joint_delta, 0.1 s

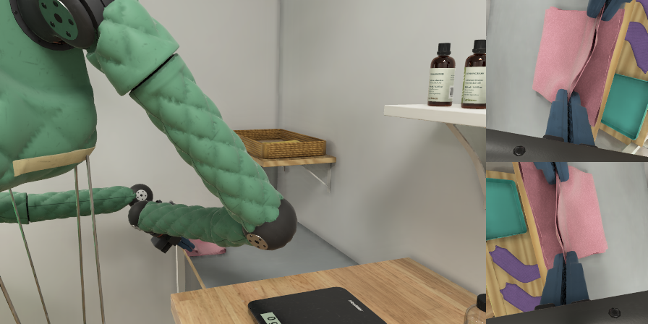R joints 35 22 -90 103 -14 -91 25, 589 42 834, 74 -17 -65, 56 -38 73, 2. L joints 1 28 -28 103 46 -45 -108, 656 120 836, 48 -58 -66, -56 38 -74, 2. Torso joints 942. Base. Camera -360 -895 1360, 78 60 -18, 61 -80 0

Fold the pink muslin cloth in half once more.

R499495491495480488501498 L494502501500508522487501 B500500500
